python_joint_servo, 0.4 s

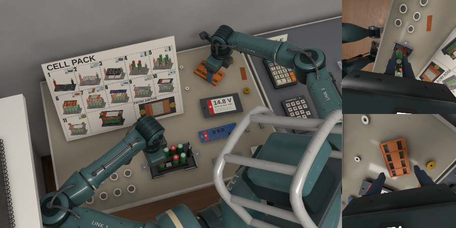R joints 79 24 -104 52 -86 70 2, 591 -220 840, 0 0 -100, 46 -89 0, 78. L joints 72 46 -81 124 77 -94 -16, 359 155 947, 0 1 -100, 100 -3 0, 17. Torso joints 434. Base. Camera -48 318 2144, 39 -21 -90, -46 -89 2
right.servo_j([1.387, 0.418, -1.817, 0.908, -1.506, 1.220, 0.027])
right.gripper.move(0.078)
left.servo_j([1.263, 0.809, -1.421, 2.162, 1.352, -1.633, -0.273])
left.gripper.move(0.017)
torso.move(0.434)
base.move(0.000, 0.000, 0.000)

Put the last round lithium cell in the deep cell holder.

right.servo_j([1.388, 0.418, -1.818, 0.910, -1.506, 1.220, 0.028])
left.servo_j([1.273, 0.612, -1.441, 2.098, 1.337, -1.656, -0.308])
left.gripper.move(0.010)
